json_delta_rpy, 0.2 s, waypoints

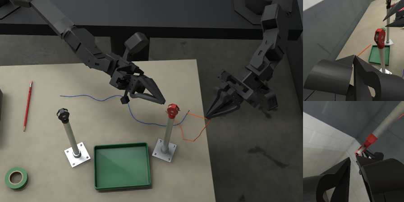R 591 83 310, 60 79 12, -41 43 -80, 12. L 631 200 309, 60 -66 -44, -74 -27 -61, 1. Camera 1031 22 1178, -45 4 -89, 1 100 4

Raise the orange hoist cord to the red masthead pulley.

{"right": {"rotation": {"roll": -0.1, "pitch": 0.1, "yaw": 0.0}}, "left": {"position": {"x": 0.1, "y": 0.0, "z": -0.1}, "rotation": {"roll": -0.1, "pitch": 0.0, "yaw": 0.0}, "grip": 0.01}}
